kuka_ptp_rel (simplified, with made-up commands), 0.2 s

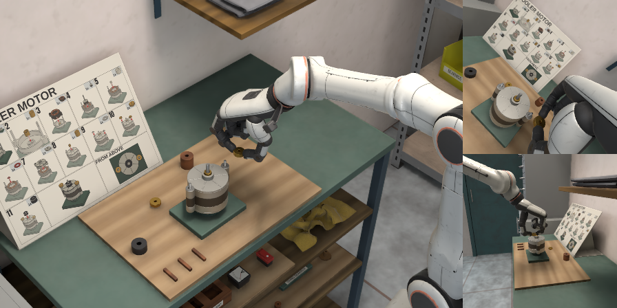R joints 16 1 113 15 38 -48, 612 -84 164, 1 -1 -100, 99 11 1, 8, tips 25 46 154, 25 87 156, 9 64 89, -15 61 80, -31 60 72. Torso joints 411. Camera -165 944 1325, 46 -59 -67, -78 -63 2

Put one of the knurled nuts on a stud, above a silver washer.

PTP_REL {A1 1.08, A2 2.84, A3 -4.19, A4 3.96, A5 6.05, A6 -12.78}
GRIP(0.0)
